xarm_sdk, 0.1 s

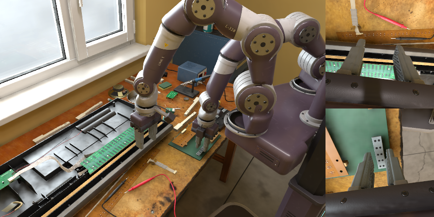R 255 135 799, 0 -1 -100, -96 -29 1, 24. L 285 401 948, 0 0 -100, -17 98 0, 50. Base. Camera -272 793 1553, 63 -52 -57, -62 -79 4
right.set_servo_cartesian([255.2, 135.3, 798.7, 179.7, -0.2, -73.4])
right.set_gripper_position(219)
left.set_servo_cartesian([285.1, 400.5, 947.9, -180.0, -0.1, -169.9])
left.set_gripper_position(455)
base.move(0.0, 0.0, 0.0)

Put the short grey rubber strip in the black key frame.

right.set_servo_cartesian([254.7, 135.7, 787.7, 179.7, -0.2, -74.2])
left.set_servo_cartesian([285.2, 400.7, 947.8, -180.0, -0.2, -169.9])
base.move(0.0, -0.1, 0.0)
